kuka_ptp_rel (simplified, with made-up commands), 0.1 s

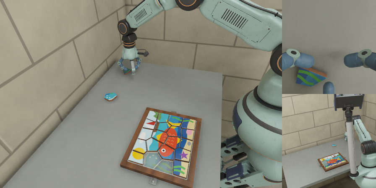R joints 15 53 64 4 56 -80, 607 -157 37, 1 3 -100, 45 89 3, 49, tips 0 -32 132, 28 16 133, -28 16 133. Torso joints 276. Base. Camera 239 625 580, 29 -71 -64, -94 -34 -5

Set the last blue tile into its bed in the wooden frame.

PTP_REL {A1 0.63, A2 4.13, A3 -8.24, A4 -0.18, A5 4.30, A6 -2.71}
